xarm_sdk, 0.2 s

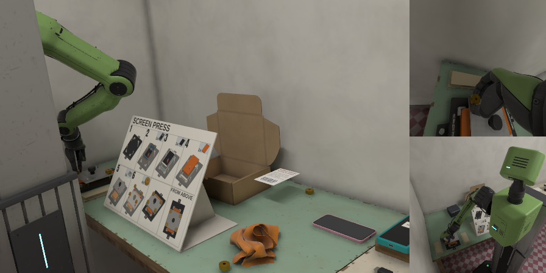R 260 -416 51, -4 4 -100, 71 -70 -6, 23, tips 14 28 124, 24 66 126, 6 65 125, -10 42 58. Base. Camera -1047 456 528, 60 -76 -26, -80 -60 -10
arm.set_servo_cartesian([260.4, -415.7, 50.6, -176.8, 0.0, 45.5])
arm.set_gripper_position(201)
arm.move_thumb(14.3, 28.2, 124.0)
arm.move_index(23.7, 66.5, 125.6)
arm.move_middle(5.9, 65.4, 124.7)
arm.move_ring(-10.4, 41.6, 58.3)
base.move(0.0, 0.0, 0.0)

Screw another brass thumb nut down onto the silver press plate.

arm.set_servo_cartesian([260.7, -415.5, 50.4, -179.6, -0.2, 71.6])
arm.set_gripper_position(77)
arm.move_thumb(16.3, 41.2, 121.0)
arm.move_index(22.7, 59.5, 123.6)
arm.move_middle(5.9, 61.4, 122.7)
arm.move_ring(-10.4, 40.6, 63.3)
base.move(-0.1, 0.0, 0.0)
